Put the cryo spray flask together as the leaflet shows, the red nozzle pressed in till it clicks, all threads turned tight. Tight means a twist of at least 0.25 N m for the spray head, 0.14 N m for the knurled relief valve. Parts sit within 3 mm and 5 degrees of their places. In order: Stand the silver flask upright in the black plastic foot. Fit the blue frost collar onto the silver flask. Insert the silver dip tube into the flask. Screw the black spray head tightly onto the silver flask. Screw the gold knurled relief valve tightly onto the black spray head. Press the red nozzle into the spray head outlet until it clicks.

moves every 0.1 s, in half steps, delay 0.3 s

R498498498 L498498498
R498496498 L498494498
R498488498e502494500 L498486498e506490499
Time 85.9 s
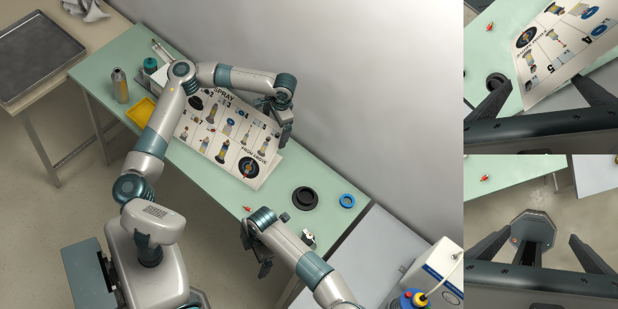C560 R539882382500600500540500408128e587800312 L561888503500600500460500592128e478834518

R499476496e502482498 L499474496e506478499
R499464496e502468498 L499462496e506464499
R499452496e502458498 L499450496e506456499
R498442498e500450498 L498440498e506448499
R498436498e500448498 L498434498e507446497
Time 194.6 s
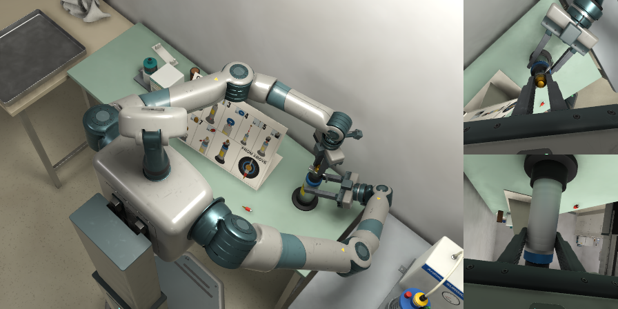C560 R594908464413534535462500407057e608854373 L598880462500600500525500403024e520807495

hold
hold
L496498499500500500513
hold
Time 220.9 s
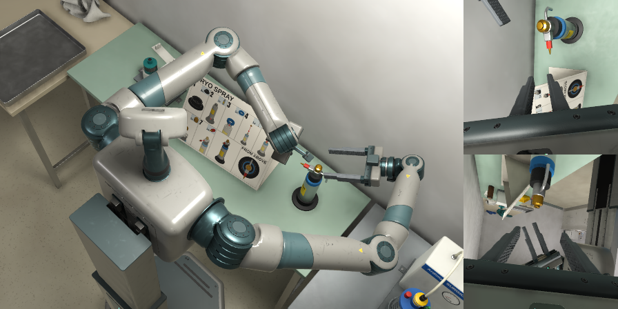C560 R600860457409534523475500403088e619831367 L573867474526587543459550424028e507789512

L496498499
hold
hold
hold
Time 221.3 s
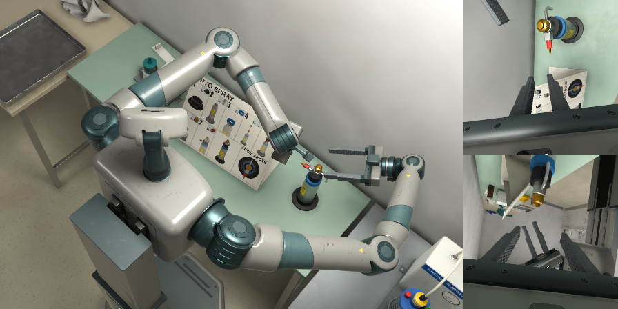C560 R600860457409534523475500403088e619831367 L573867474526587543459550424028e507789512

hold
hold
hold
hold
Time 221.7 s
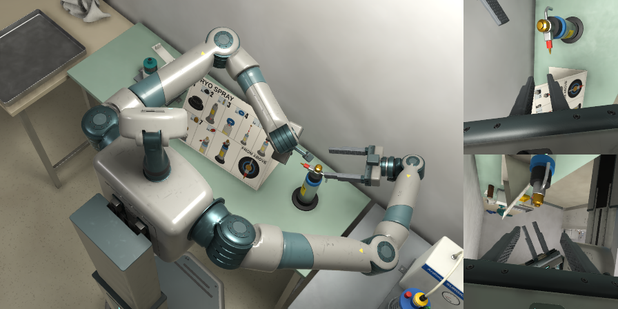C560 R600860457409534523475500403088e619831367 L573867474526587543459550424028e507789512

hold
hold
hold
hold
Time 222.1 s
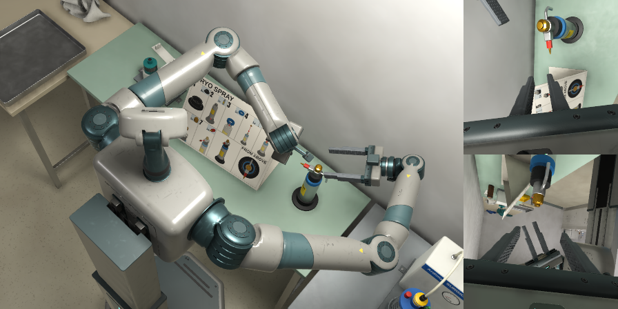C560 R600860457409534523475500403088e619831367 L573867474526587543459550424028e507789512

done
